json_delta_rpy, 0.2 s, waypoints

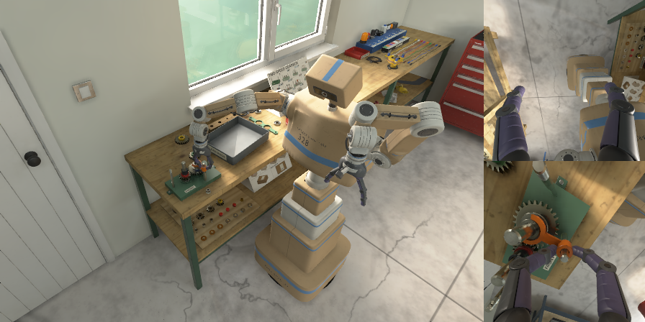R 466 -380 119, -5 -3 -100, -45 89 -1, 20, tips 0 -18 146, 0 19 146. L 329 282 366, 0 0 -100, 0 -100 0, 126, tips 0 75 146, 0 -74 147. Base. Camera 1094 572 1151, -51 -55 -66, -73 68 0

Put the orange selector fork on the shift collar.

{"right": {"position": {"x": 0.2, "y": -0.3, "z": -6.8}, "rotation": {"roll": 0.0, "pitch": -0.1, "yaw": 0.0}, "grip": 0.04, "thumb": {"thumb_x": 0.0, "thumb_y": 13.4, "thumb_z": -5.5}, "index": {"index_x": 0.0, "index_y": -20.0, "index_z": -8.0}}, "left": {"position": {"x": 0.1, "y": -0.1, "z": 0.0}}, "base": {"forward": 0.2, "left": 0.0, "turn_left": 0.0}}
